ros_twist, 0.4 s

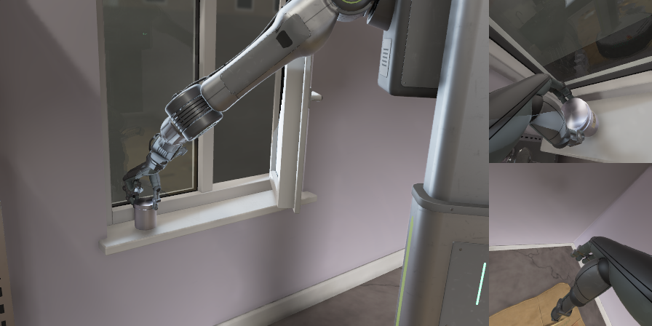R 686 -495 514, 0 0 -100, 100 0 0, 114, tips 18 -13 147, 25 124 148, 5 125 149, -15 125 145, -33 123 122. L 377 847 86, 3 0 -100, -35 -94 -1, 68, tips 18 -11 148, 29 -97 149, 8 -96 148, -12 -51 67, -26 -49 61. Camera -957 331 635, 95 14 -28, 15 -99 4

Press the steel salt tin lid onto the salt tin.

right_twist: {linear: {x: 0.000, y: 0.001, z: 0.000}, angular: {x: 0.00, y: 0.00, z: 0.00}}
right_gripper: {position: 0.114}
right_thumb: {thumb_x: 0.000, thumb_y: 0.000, thumb_z: 0.000}
right_index: {index_x: 0.000, index_y: 0.000, index_z: 0.000}
right_middle: {middle_x: 0.000, middle_y: 0.000, middle_z: 0.000}
right_ring: {ring_x: 0.000, ring_y: 0.000, ring_z: 0.000}
right_little: {little_x: 0.000, little_y: 0.000, little_z: 0.000}
left_twist: {linear: {x: 0.001, y: 0.002, z: 0.006}, angular: {x: 0.00, y: 0.00, z: 0.00}}
left_gripper: {position: 0.053}
left_thumb: {thumb_x: 0.000, thumb_y: 0.000, thumb_z: 0.000}
left_index: {index_x: 0.000, index_y: 0.000, index_z: 0.000}
left_middle: {middle_x: 0.000, middle_y: 0.000, middle_z: 0.000}
left_ring: {ring_x: 0.000, ring_y: 0.000, ring_z: 0.000}
left_little: {little_x: 0.000, little_y: 0.000, little_z: 0.000}
